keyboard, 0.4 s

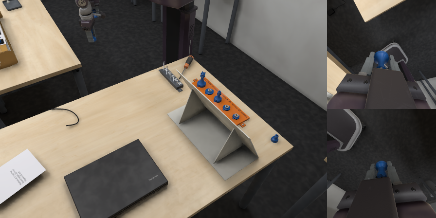R -479 877 1671, 1 100 -1, -99 1 -16, 33. L -414 815 1285, 1 100 0, 5 0 100, 41. Base. Camera 942, 0 75 67, 100 0 0

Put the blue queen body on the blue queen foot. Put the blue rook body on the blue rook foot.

R> d1 x10 L> x10 B -74 16 -9.7
